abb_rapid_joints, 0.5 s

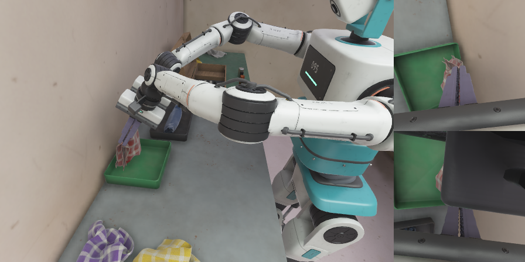R joints 102 2 -119 58 89 -56 -29, 689 -25 168, 50 0 -87, 87 -1 50, 4. L joints 95 14 -103 66 -106 64 147, 689 85 169, 50 1 -87, 87 -1 50, 4. Torso joints 388. Base. Camera 408 623 624, 7 -81 -58, -99 -12 4
T_ROB_R: MoveAbsJ [102.0,1.8,-118.5,57.8,89.0,-56.2,-28.8], vmax, fine, tool0;
T_ROB_R: g_MoveTo 4.5;
T_ROB_L: MoveAbsJ [95.2,14.2,-103.1,65.6,-106.0,63.8,147.2], vmax, fine, tool0;
T_ROB_L: g_MoveTo 3.6;
Set_torso [388.1];
Set_base [0.0,0.0,0.0];

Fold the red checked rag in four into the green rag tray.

T_ROB_R: MoveAbsJ [101.1,1.3,-118.5,56.2,88.4,-55.3,-29.2], vmax, fine, tool0;
T_ROB_R: g_MoveTo 0.0;
T_ROB_L: MoveAbsJ [94.6,13.8,-103.3,64.5,-106.8,62.7,147.1], vmax, fine, tool0;
T_ROB_L: g_MoveTo 0.0;
Set_base [-0.2,0.0,0.0];
